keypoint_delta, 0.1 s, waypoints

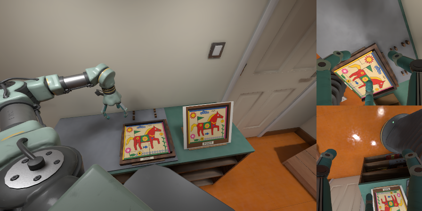R 453 319 -76, 0 100 0, -85 0 53, 142, tips 0 -82 147, 71 41 147, -71 41 147. L -236 476 459, 0 100 0, -14 0 99, 88, tips 0 52 147, 45 -26 147, -45 -26 147. Base. Camera 1417, 0 68 74, 100 0 0

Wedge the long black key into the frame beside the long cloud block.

R501500501500501499500501499 L451499492501500506502501497t500501500i500500500m500500500 B500500500
